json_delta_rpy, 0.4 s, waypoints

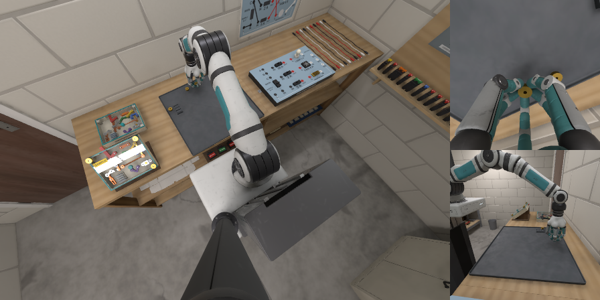R 748 -73 58, 1 0 -100, 100 7 1, 19, tips 0 -17 146, 17 -5 147, 11 14 146, -11 14 146, -17 -6 147. Base. Camera -8 157 825, 31 -19 -93, -51 -86 0

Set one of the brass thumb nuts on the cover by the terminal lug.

{"arm": {"position": {"x": -21.8, "y": 86.0, "z": 14.8}, "rotation": {"roll": 0.1, "pitch": 0.3, "yaw": 33.1}, "grip": 0.03, "thumb": {"thumb_x": 0.0, "thumb_y": 10.2, "thumb_z": -5.2}, "index": {"index_x": -16.1, "index_y": 4.6, "index_z": -9.1}, "middle": {"middle_x": -9.5, "middle_y": -11.7, "middle_z": -7.9}, "ring": {"ring_x": 9.3, "ring_y": -12.6, "ring_z": -8.4}, "little": {"little_x": 15.2, "little_y": 4.8, "little_z": -8.3}}, "base": {"forward": 0.0, "left": 0.1, "turn_left": 0.0}}
